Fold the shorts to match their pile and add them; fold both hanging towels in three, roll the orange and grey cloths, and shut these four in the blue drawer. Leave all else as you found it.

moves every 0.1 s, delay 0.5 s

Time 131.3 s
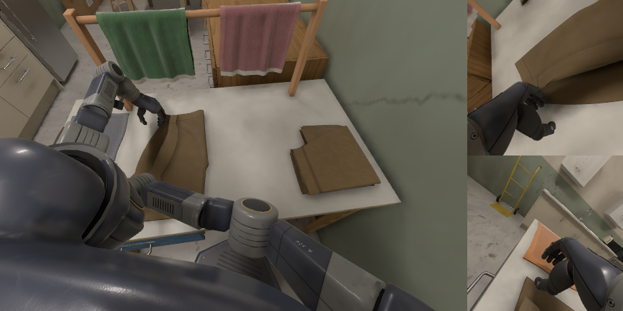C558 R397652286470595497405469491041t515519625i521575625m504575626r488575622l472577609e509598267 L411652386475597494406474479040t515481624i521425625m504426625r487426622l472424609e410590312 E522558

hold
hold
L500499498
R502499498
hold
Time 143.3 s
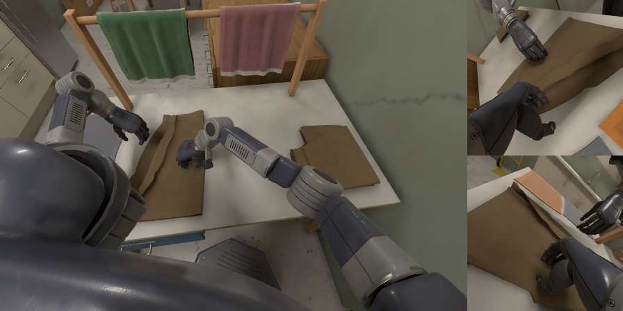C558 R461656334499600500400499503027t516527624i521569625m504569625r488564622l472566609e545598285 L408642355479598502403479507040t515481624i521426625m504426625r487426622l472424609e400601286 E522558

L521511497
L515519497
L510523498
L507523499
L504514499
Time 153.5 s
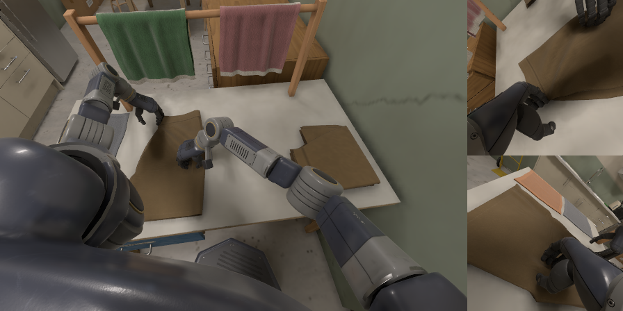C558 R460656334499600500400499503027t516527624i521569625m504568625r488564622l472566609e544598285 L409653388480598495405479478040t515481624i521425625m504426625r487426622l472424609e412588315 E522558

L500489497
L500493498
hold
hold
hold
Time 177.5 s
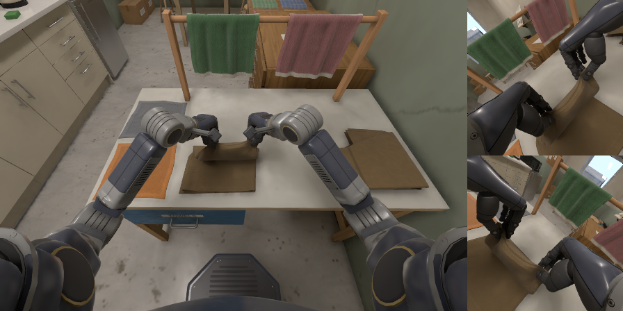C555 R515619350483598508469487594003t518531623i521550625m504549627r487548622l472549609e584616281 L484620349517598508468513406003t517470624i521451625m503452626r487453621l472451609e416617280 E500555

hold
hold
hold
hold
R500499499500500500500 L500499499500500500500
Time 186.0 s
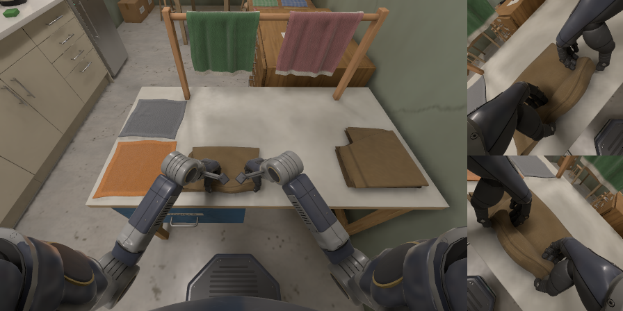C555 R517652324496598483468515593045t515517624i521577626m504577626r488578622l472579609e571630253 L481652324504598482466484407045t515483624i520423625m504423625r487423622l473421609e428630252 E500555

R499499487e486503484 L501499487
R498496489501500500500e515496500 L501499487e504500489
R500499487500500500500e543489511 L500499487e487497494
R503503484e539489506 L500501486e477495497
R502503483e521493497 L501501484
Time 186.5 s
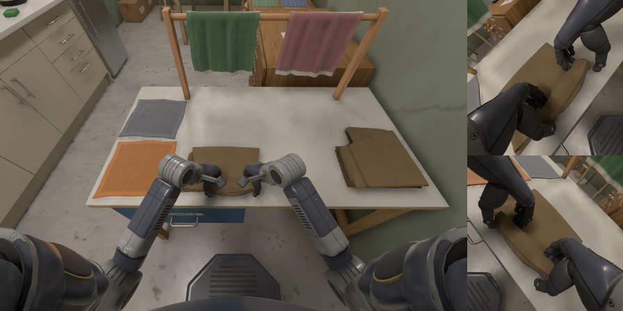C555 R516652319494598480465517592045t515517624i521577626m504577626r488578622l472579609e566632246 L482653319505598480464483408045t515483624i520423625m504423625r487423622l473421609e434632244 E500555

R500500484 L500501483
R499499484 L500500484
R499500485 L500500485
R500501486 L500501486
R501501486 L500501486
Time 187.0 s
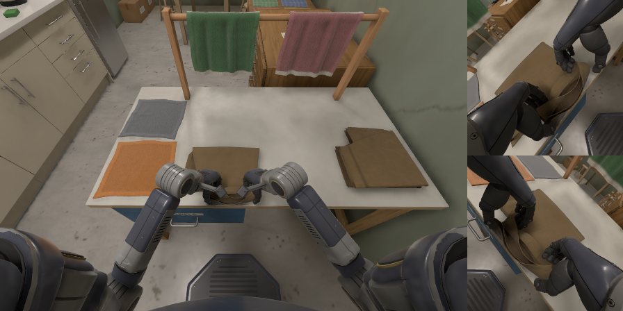C555 R515653312494598480465517592045t515517624i521577626m504577626r488578622l472579609e578629246 L482653312505598480464483408045t515483624i520423625m504423625r487423622l473421609e427631241 E500555

R500501485 L500501485i501500500e482491501
R500501485 L500501486e481490503
R500501486 L500501487e482490503
R500501488 L500501487m500501500e484491503
R500501488 L500500487e486492504
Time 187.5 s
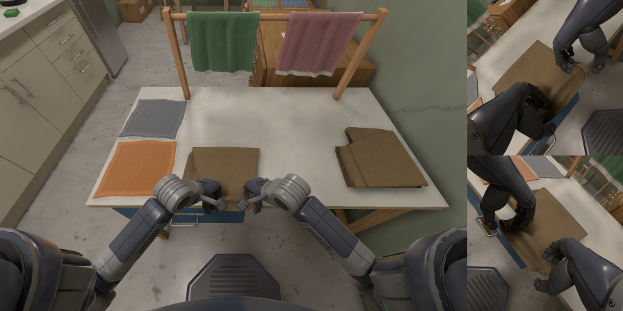C555 R515653304494598480465517592045t515517624i521577626m504577626r488578622l472579609e586625244 L482653304505598480464483408045t515483624i520423625m504423625r487423622l473421609e416627241 E500555

R500500488 L500500488e487492505
R500500489 L500500489e489492504
R500500491 L500500491e492494502
R500500492e506496503 L500500492
Re505497504
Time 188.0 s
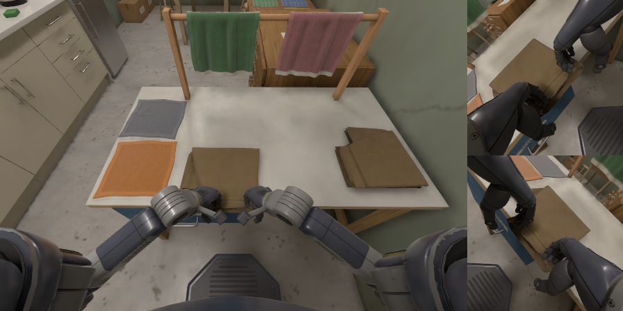C555 R515653297494598480465517592045t515517624i521577626m504577626r488578622l472579609e592622243 L482654297505598480464483408045t515483624i521423625m504423625r487423622l473421609e406621242 E500555

hold
hold
hold
hold
hold
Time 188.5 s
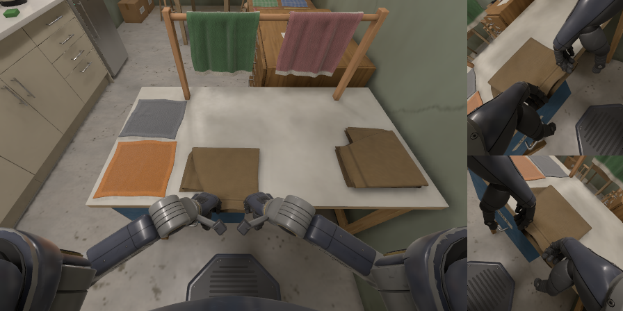C555 R516654292494598480465517592045t515517624i521577626m504577626r488578622l472579609e596620244 L482654293505598480464483408045t515483624i521423625m504423625r487423622l473421609e402619243 E500555

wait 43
R503491502m500499500r500499500 L497490503501499500500i500501500
R506482507501502500500 L493481507502497500500
R507480510502503499500 L491480510502496500500
R508482513503503499500 L490483513502496501500
R507487518501503499500 L490487518501496501500
R506492523500503499500 L489491523500496501500
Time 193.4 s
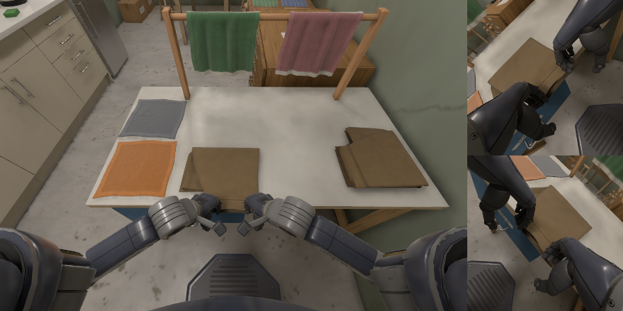C555 R516652293494598480465517592045t515517624i521577626m504577626r488578622l472579609e595620244 L482652293505598480465483408045t515483624i521423625m504423625r487423622l473421609e403619243 E500555

R504495529499504498500e463518506 L488495528499495502500
R502496532499504498500e465515515 L488496532499495502500
R500497532498504498500e482504529 L489496534499495501500
R499497535499505498500e497495539 L490496535499495501500
R499496539500505498500e504489544 L490497538499495502500
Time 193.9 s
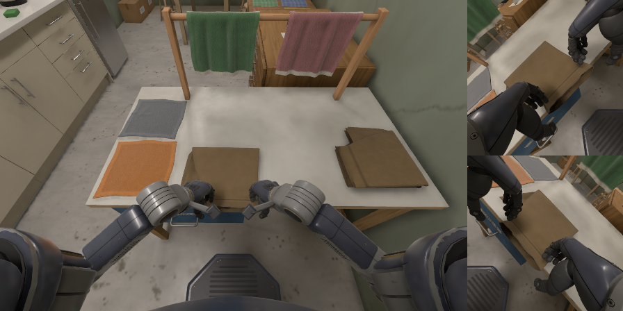C555 R520644303494598483471515594045t515517624i521577626m504576626r488577622l472579609e588625246 L476644303506598483472485405044t515483624i521424625m504423625r487423622l473421609e408623244 E500555

R497496542500505499500e505485546 L490497542499495502500
R496497542499505499500e502484543 L490497543500495502500
R497498541499505499500e496485537 L491497542500495502500
R498498539500504499500 L492498539500495501500
R499500536 L494500537
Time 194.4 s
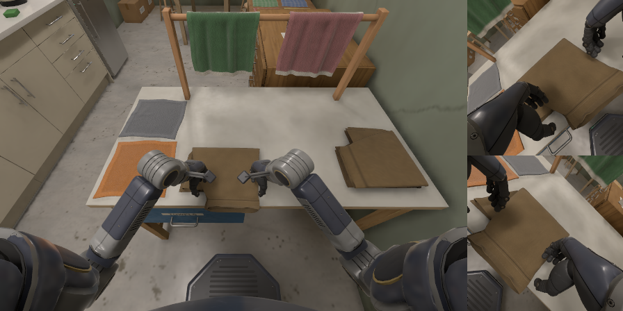C555 R520643321497598480479519596045t515517624i521577626m504576626r488577622l472579609e579626262 L470643321504598480481481404044t515483624i521424625m504423625r487423622l473421609e416626256 E500555

R500503534501501500500 L495503534
R501506532 L496505532
R501507530 L496508530
R500509527 L497509528
R500509524 L498509525e502490516
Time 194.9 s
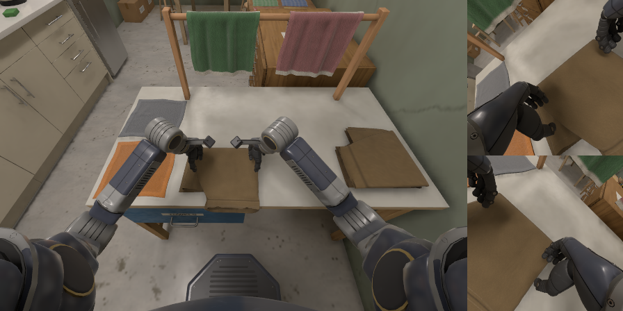C555 R519642343497598478486521597045t515517624i521577626m504576626r488577622l472579609e578617281 L466642344503598478489479403044t515483624i521424625m504423625r487423622l473421609e413617275 E500555

R501508520 L499508521
R501505513 L499505513
L500501505500499500500
R500499499
hold
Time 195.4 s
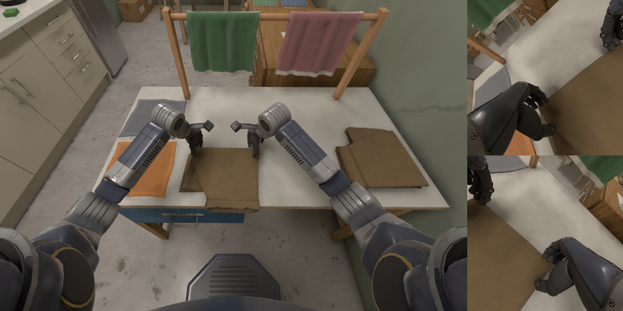C555 R519646359497598478487521597045t515517624i521577626m504576626r488577622l472579609e575612289 L464646360503598478489479403044t515483624i521424625m504423625r487423622l473421609e415612284 E500555

hold
R500503499 L501503499
R500507499 L502507499
R500511499 L503510499
R500512499 L503511499
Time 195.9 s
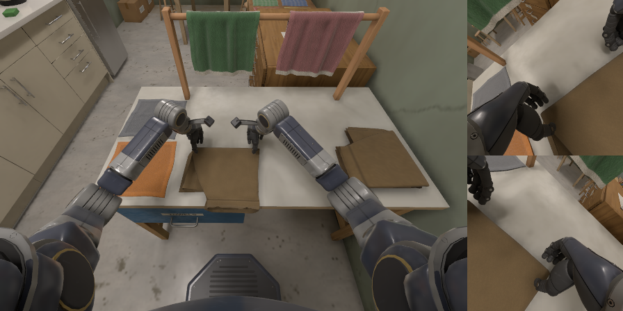C555 R519648363497598479487521597045t515517624i521577626m504576626r488577622l472579609e575611291 L464648364504598478490479403044t515483624i521424625m504423625r487423622l473421609e415610287 E500555

R500511499 L503511499
R500510499 L503510499
R500507499e501499500 L502506499
hold
R501499499 L500500499
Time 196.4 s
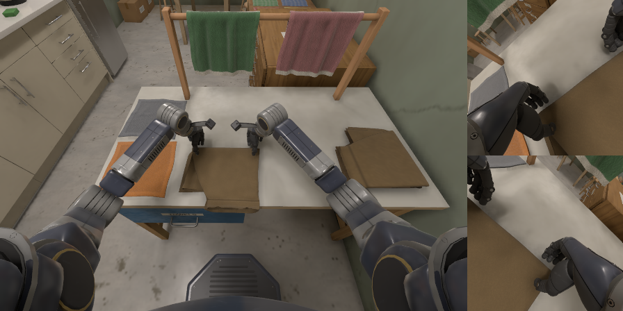C555 R519652363497598479487521597045t515517624i521577626m504576626r488577622l472579609e574613290 L465652364504598478490479403044t515483624i521424625m504423625r487423622l473421609e416611286 E500555

hold
hold
R500501499 L500500499
R500502498 L500501498
R500503498 L500502498
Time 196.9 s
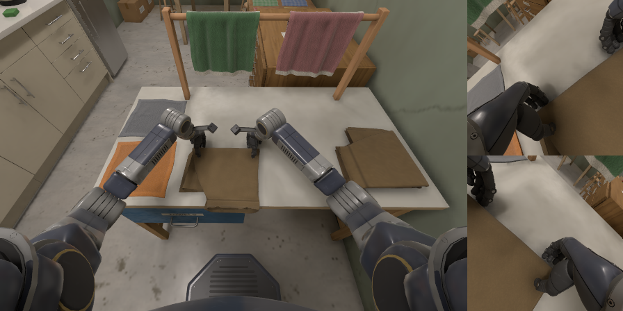C555 R519655363497598479487521597045t515517624i521577626m504576626r488577622l472579609e574613289 L466655364503598478490479403044t515483624i521424625m504423625r487423622l473421609e417612285 E500555

R500503498 L500502498
R500503498 L500502499
L500502499
R501504498m500501500
L500502498
Ri501500500 L500503498i499499500
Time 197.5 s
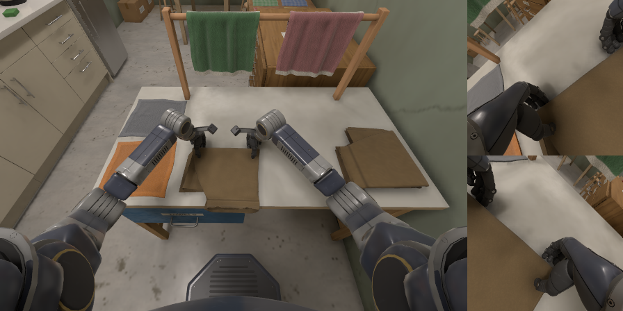C555 R519656363497598479487520597044t515517624i521576626m504576625r488577622l472579609e574614289 L466656364504598478490479403044t515483624i521424625m504423625r487423622l473421609e417613285 E500555

Lm500500501
hold
Rt500501500m500502501
Lm500499501
hold
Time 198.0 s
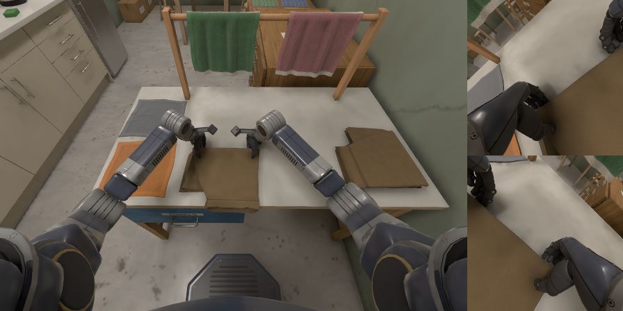C555 R519656363497598480487520597044t515517624i521576625m504576625r488577622l472579609e574614289 L466656364504598479490480403044t515483624i521424625m504424625r487423622l473421609e417613285 E500555

Rt500502500i500499500m500500501r500498500l500498500 Lt500498500i500500501m499500501r500502500l500502500
Rt500505500i500495500m500496501r500495500l500495500 Lt500495500i500504500m500504501r500505500l500505500
Rr500495500l500495500 Li501505500r500505500
Rt500505500i500495500m500496500r500495500l500495500 Lt500495500i501506500m500505500r500505500l500505500
R500503497t500505500i500495500m500495500r500495500l500495500 Lt500496500i500505500m500505500r500505500l500505500
Rt500505500r500495500l500495500 Lt500496500i500505500m500505500r500505500l500505500
Rt500505500i500495500m500496500r500495500l500495500 Lt500495500i500505500m500505500r500506500l500505500
R500503498t500506499i500495500m500496500r500495500l500495500 L501503498t500495500i500505500m500505500r500506500l500505500
Rt500506499i500495500m500496500r500495500l500495500 Lt500494500i500505500m500505500r500506500l500505500
R500504498t500507499i500495500m500496500r500495500l501495500 Lt500494500i500505500m500505500r500506500l500505500
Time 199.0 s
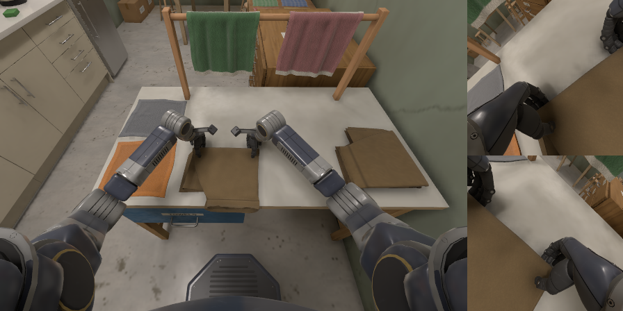C555 R519657363497598480487520597035t515521625i521571625m504571625r488571622l472573609e574614288 L466656364503598479490480403034t515479624i521429625m504429625r487428622l473427609e417613285 E500555

Rt500506500i500495500m500495500r500495500l501495500 Lt500493500i500506500m500505500r500506500l500505500
Ri500494500r500495500l500495500 L500503498t500492499i500506500m500505500r500506500l500505500
Rt500501500i500494500m500495500r500494500l500495500 Lt500496499i500507500m500505500r500506500l500505500
Ri500493499m500495500r500494500l500495500 Li500508499m500506500r500506500l500505500
Ri500493499m500495500r500494500l500495500 Li500509499m500506499r501506499l500505500
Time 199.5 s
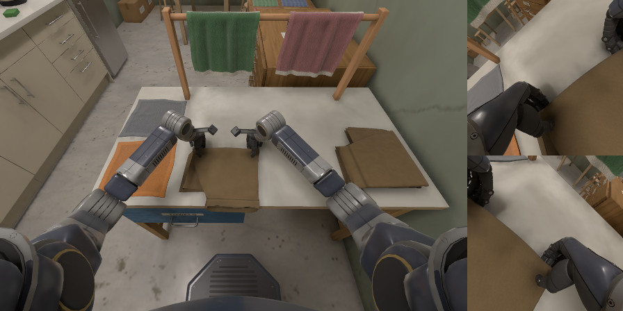C555 R519657363497598479487520597026t515525625i521566626m504565625r488563622l472565609e574614288 L466657364504598479490479403024t515476625i521435626m504436625r487437622l472435609e418613285 E500555

Ri500493499m500495500r500494500l500495500 Li500509499m500507499r501507499l500505500
Ri500495500m500495500r500494500l500495500 Li500503499m500507499r500507499l500505500
R501503498i500495500m500495500r500494499l500495500 L500503497l500505500
Ri499494500m500495500l500495500 Lm500507499l500505500
Ri499493499m500494499 Lt500492499i499504499m500505499
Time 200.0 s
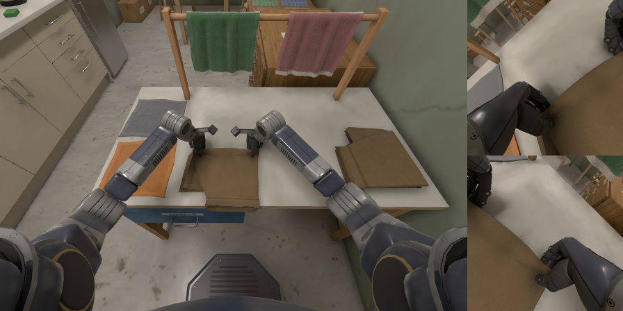C555 R519657363497598479487520597019t515525625i521560626m504559625r488555622l472558609e574614289 L466657364504598479490479403019t515476625i521441626m504442626r487445622l472442609e418613285 E500555

R501504497i500493498m500494499r500498500 L499503498t502475493i499513495m501506496
Rt500516497i499491497m500496498 Lt504459484i498522491m501510494
Rt502534489i498484493m501493496 Lt506452476i498526487m502513492
Rt505547478i497476488m501489493 L499503498t505458478
Rt506547476i497474486m501487492 Lt505459478i498526487m503514493
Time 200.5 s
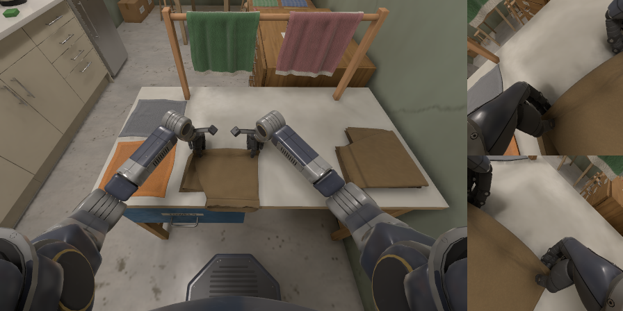C555 R519657363497598479487521597013t516524625i521553626m504552626r487548622l472550609e574614289 L466657364504598479490479403015t515476625i521444626m503448627r487452622l472450609e418613285 E500555

L499504498i498527487
Rm501486493 Lt505459478i498528487m504515493
Rt506544477i497473486 Lm502517492r501501500
Ri497472485m502485492 Lt505458477i497529486
R502504499t506545476m503485492 L500504498m502517491
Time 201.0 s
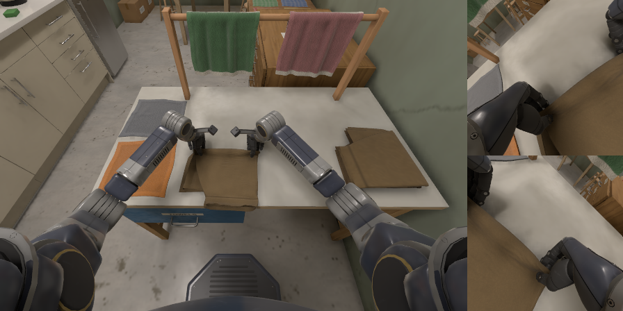C555 R518657363497598479487521597005t516531624i522551626m505550625r487547622l472549609e574614289 L466657364504598479490479403003t516466623i521446626m501449625r487452622l472451609e418613285 E500555

hold
L500503498t505456476
Li496529485
hold
hold
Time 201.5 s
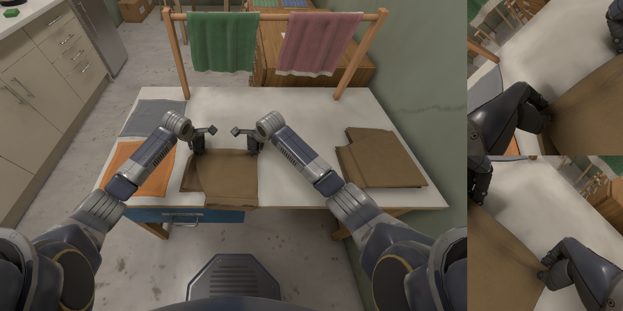C555 R518657363497598479487521597004t515531624i521551626m503550626r487548622l472549609e574614289 L466657364504598479490479403003t517466624i521447626m504449627r487452622l472451609e418613285 E500555

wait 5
R502503499
R502498499e500495500 L500499498e500496499
R502491499e500488500 L500491498e500489499
R502483499e500482500 L499483498e500483499
R501476498t506545476e499479501 L499475498e500479500
R501473498e499477502 L500473498e500477501
R501475499e499477502 L500475499e500477502
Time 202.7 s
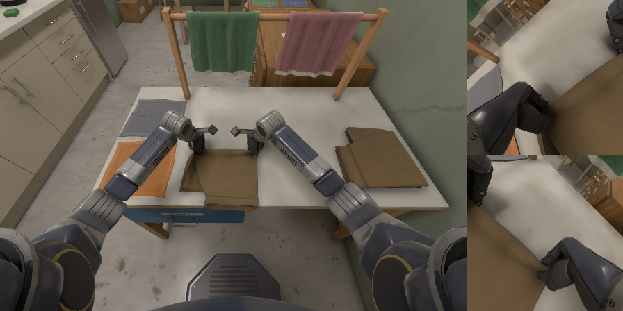C555 R518657363497598478487521597003t515532624i521551626m503550626r487548622l472549609e574614289 L466657364504598478490479403003t517466624i522447626m502449627r488453622l472451609e418613285 E500555

R501478500e499478502 L500478500e500478502
R501480500e499479502 L500480500e500479501
R500480499e499479501 L500481499e500479501
R500479499e499479501 L499480499e500479500
R500479499e499478501 L499478499e500479501
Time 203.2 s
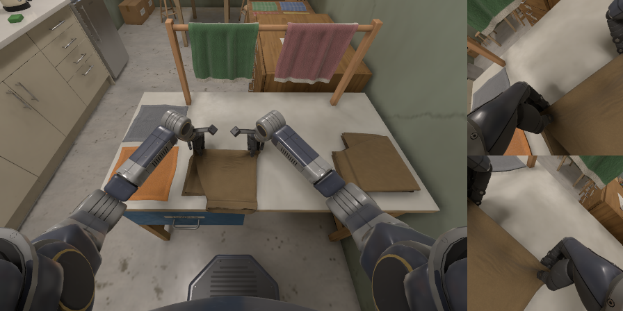C555 R519656362497598479487521597003t515532624i521550626m503550626r487548622l472549609e574615288 L466656363504598478490479403002t517466624i522448626m502450627r488453622l472451609e418614284 E500555

R501479499e499478502 L500479499e500479501
R501481499e499479501 L500481499e501479501
R501486499e499481500 L500486499e501481500
Le501489500
hold
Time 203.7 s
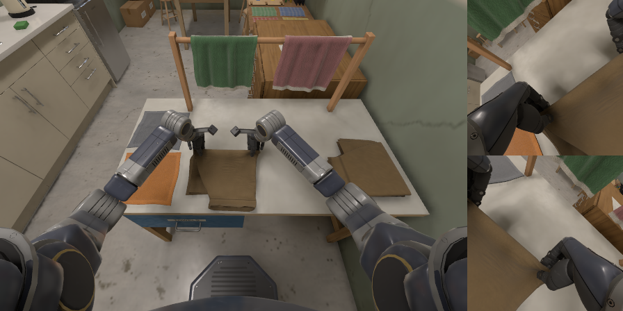C555 R519656362497598479487521597003t515532624i521551626m503550626r487548622l472549609e574614288 L466656363504598478490479403002t517466624i522448626m502450627r488453622l472451609e417613284 E500555

hold
hold
hold
hold
hold
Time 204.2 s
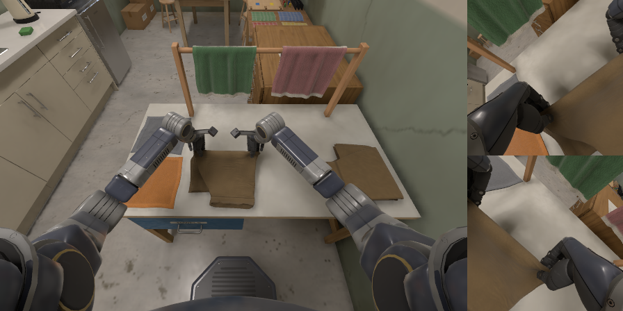C555 R519659362497598479487521597003t515532624i521551626m503550626r487548622l472549609e574614288 L466658363504598478490479403002t517466624i522448626m502450627r488453622l472451609e418614284 E500555

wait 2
R501491497501501500500 L500492497502501500500
R502483495503501500500 L501484495504501500500
R503479493505502500500 L501479493504501500500
R502478492505502501500 L501478492504501500500
R501477492505502501500 L501477493505502499500
R501476492505502500500 L500476493506502499500
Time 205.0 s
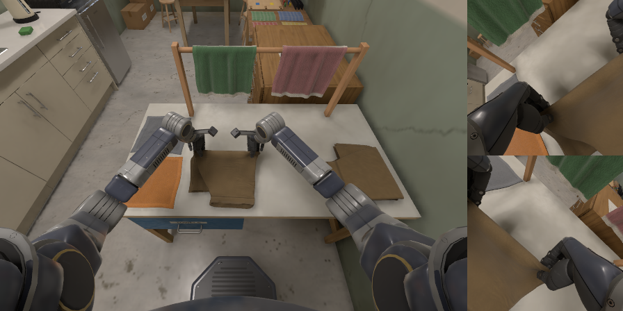C555 R519658362497598479487521597003t515532624i521551626m503550626r487548622l472549609e574614287 L466658363504598479490479403002t517466624i522447626m502450627r488453622l472451609e417614283 E500555

R500476491505502500500 L499476493506502499500
R500476490506502501500 L498476492506502500500e493499496
R499477489506502501500 L498477491506502500500e492499495
R498479488506502501500 L497479490506502499500
R497481487506502500500e502501497 L497482490506502499500
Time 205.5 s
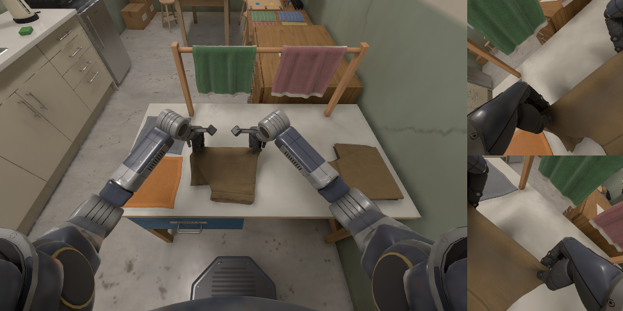C555 R519647359496599488490512599003t515532624i521551626m503550626r487548622l472549609e576616284 L466647361504599488487488402002t517466624i522447626m502450627r488453622l472451609e415615280 E500555

R496485487506503500500e501501497 L496485490506503499500
R495488486505504500500 L495488489505503499500
R493489485504504500500 L494489489504504499500
R491489485503504500500 L493489489503504499500
R490489484503504500500 L492489490503504499500
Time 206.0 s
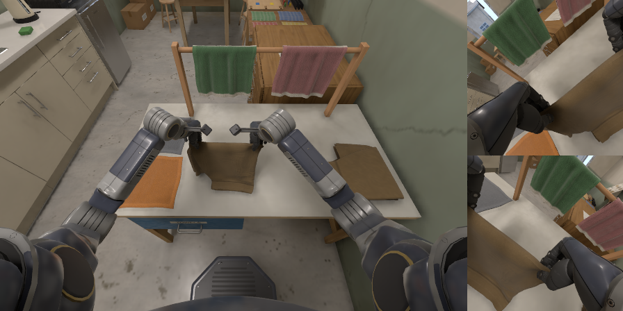C555 R518635355495600499494500600003t515532624i521551626m503550626r487548622l472549609e577617282 L465635357505600499483500401002t517466624i522447626m502450627r488453622l472451609e412616275 E500555

R488490483503505499500 L490490489503504499500
R487490482504505499500 L489491489503504499500
R485491481504504500500 L487491489503504499500
R484492480503504500500 L486491488503505499500
R482492480503504500500 L485492488503505498500
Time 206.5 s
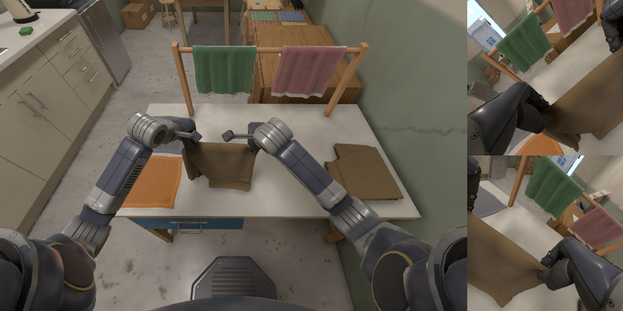C555 R515629348495600508501492600003t515532624i521551626m503550626r487548622l472549609e575619281 L462629352507599507477509403002t517466624i522447626m502450627r488453622l472451609e410619268 E500555

R481492480503505499500e484496513 L484492489503504498500e495502483
R480493479503505499500e482495514 L482493489503504499500
R479493479503504500500e479495511 L481493489503504499500
R478494479503504500500e477496510 L481494489503504499500
R477494479504504500500e471499505 L481495489503504499500
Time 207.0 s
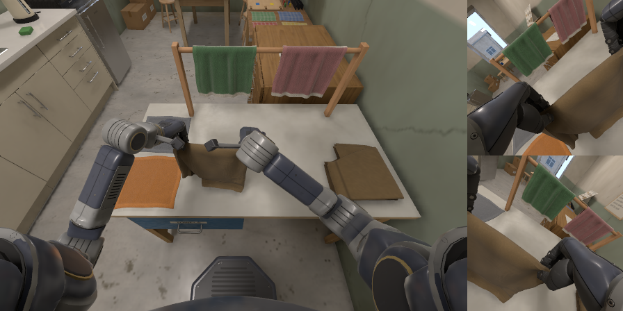C555 R506624338497599515510485598003t515532624i521551626m503550626r487548623l472549609e568619284 L455624346511599513469516406002t518466624i522447626m502450627r488453622l472451609e409621259 E500555

R476495479504504500500e460515481 L480495489503504499500
R476496479503504500500e453524461 L479495489503503499500
R478498478502504499500e457520458 L479496489503503499500
R478498479503504499500e463512464 L480497490502503499500
R478498480503503500500e469507470 L481498491502503499500
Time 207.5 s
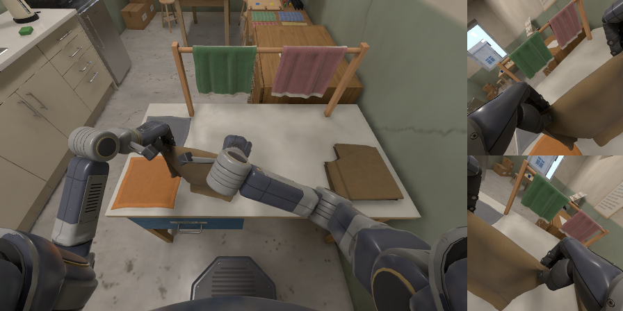C555 R495621328500598521518479596003t515532624i521551626m503550626r487548623l472549609e556617289 L445621342514598517463521410002t518465624i522447626m502450627r488453622l472451609e408622249 E500555

R479498481503503500500e473503474 L481498491502503500500
R479498482503503500500e475500477 L482498492502503500500
R480498482503503500500e478499479 L483498492502503499500
R481499483502502500500e481498482 L483499492502503499500
R484499485502502500500e484497485 L485499493
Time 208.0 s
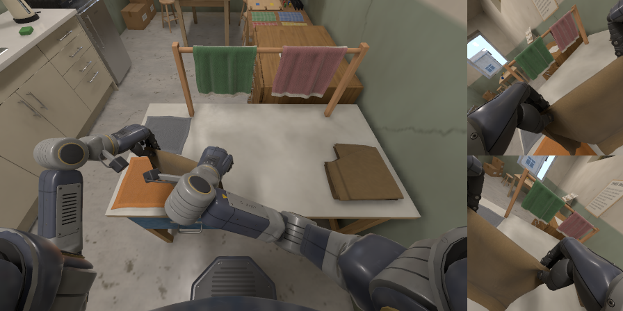C555 R483619318502597526525474593003t515532624i521551626m503550627r487548623l472549609e534626271 L434619337517596521458527413002t518465624i522447626m502450627r488453622l472451609e409623242 E500555

R491499490e490498491 L492499496501501500500
hold
hold
hold
hold
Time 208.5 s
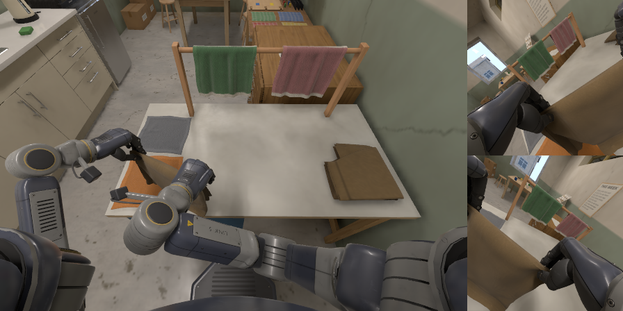C555 R470619309505595530529470591003t515532624i521551626m503550627r487548623l472549609e523625260 L424619333520595524454531417002t518465624i522447626m502450627r488453622l472451609e409622239 E500555

L500499499
hold
hold
hold
B500500499
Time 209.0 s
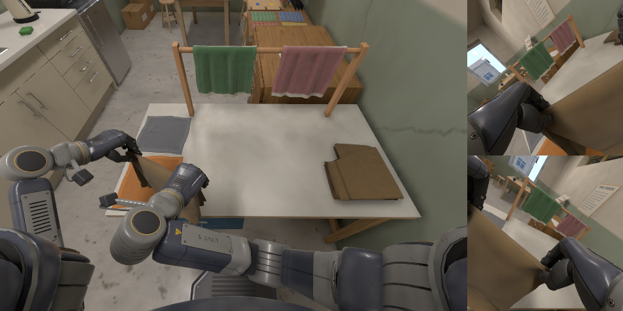C555 R469619308505595531530469590003t515532624i521551626m503550627r487548623l472549609e522625259 L423619333520595524453531417002t518465624i522447626m502450627r488453622l472451609e409622238 E500555

B503499494
B506497486
B510496476
B514494467
B517492458
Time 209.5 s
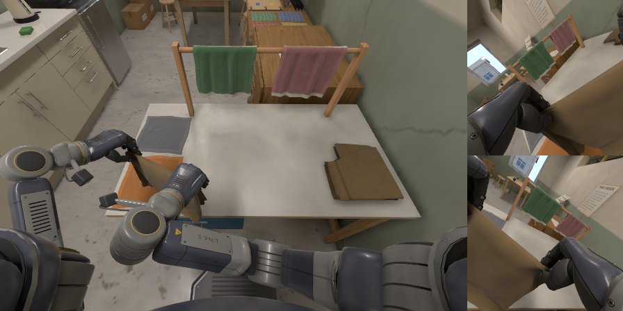C555 R469619308505595531530469590003t515532624i521551626m503550627r487548623l472549609e522625259 L423619333520595524453531417002t518465624i522447626m502450627r488453622l472451609e409622238 E500555

B520490451
B523489444
B526488437
B528487431
B529486427
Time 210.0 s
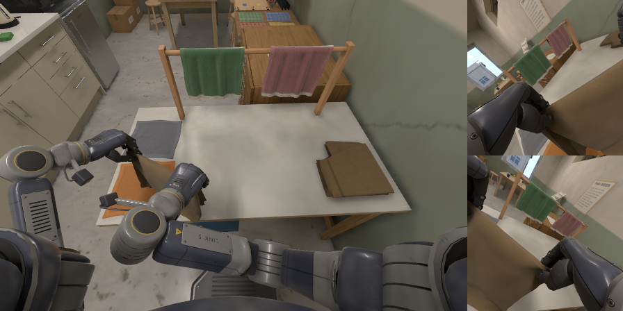C555 R470619308505595531530469590003t515532624i521551626m503550627r487548623l472549609e522625259 L423619333520595525453531417002t518465624i522447626m502450627r488453622l472451609e409622239 E500555

B530485424
B532484421
L502498498 B533483419
B533483419
B532484420
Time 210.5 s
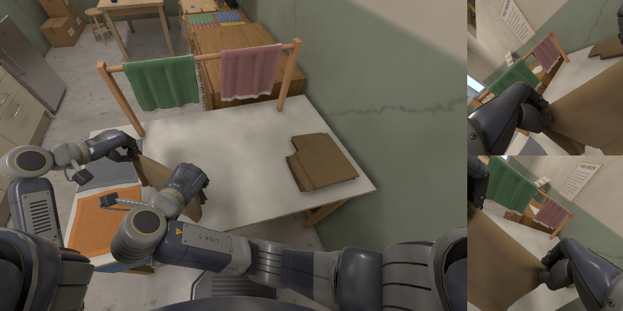C555 R470619308505595531530469590003t515532624i521551626m503550626r487548623l472549609e524625260 L423619333520595524453531417001t519465624i522447626m502450627r488453622l472451609e410622243 E500555

B531484421
B530485424
B529486428
B528487433
B525488438
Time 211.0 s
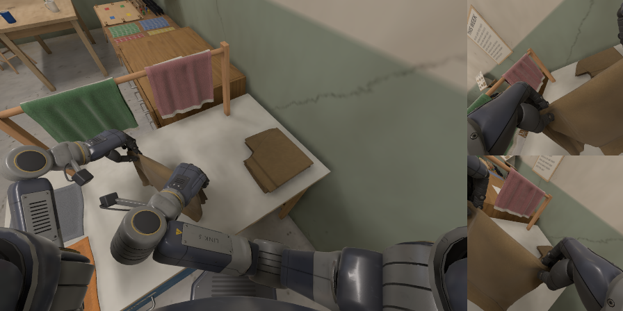C555 R470619308505595531530469590003t515532624i521551626m503550626r487548623l472549609e524625260 L423619333520595524453531417001t519465624i522447627m503450627r488453622l472451609e410622242 E500555

B523489444
B520491451
B517492460
B513494468
B509496477
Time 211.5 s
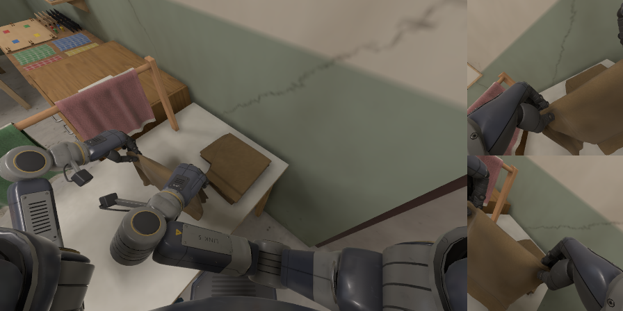C555 R470619307505595531530469591003t515532624i521551626m503550626r487548623l472549609e522625258 L423619332520595524453531417001t520465624i522447627m503451626r488453622l472451609e409622238 E500555

B505498486
hold
hold
hold
hold
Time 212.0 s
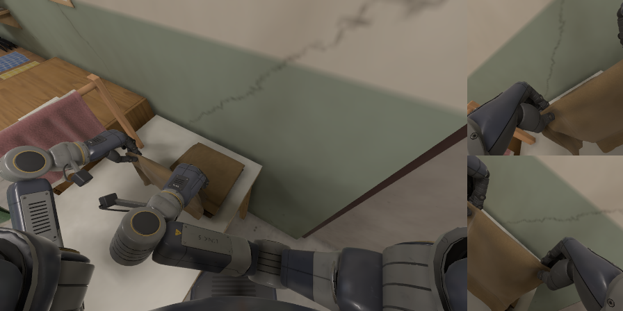C555 R469619307505595531530469591003t514532624i521550626m503550626r487548623l472549609e522625258 L423619332520595524453531417001t521465624i522447627m503451626r488453622l472451609e409622238 E500555

hold
hold
hold
hold
R501499498
